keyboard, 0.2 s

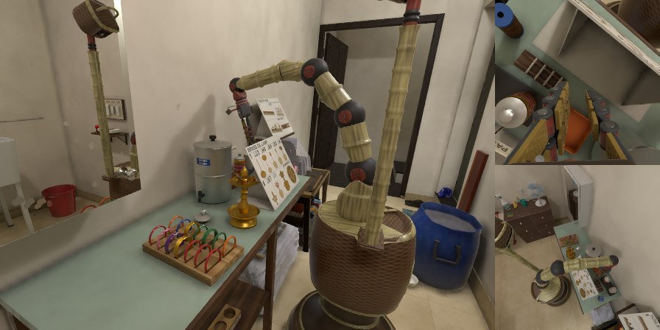R 25 245 1309, 28 96 -7, 22 -14 -97, 22. Base. Camera 501, 1 29 96, 100 -2 0

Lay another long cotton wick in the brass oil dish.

> d14 f37 w26 k1 e11 l1
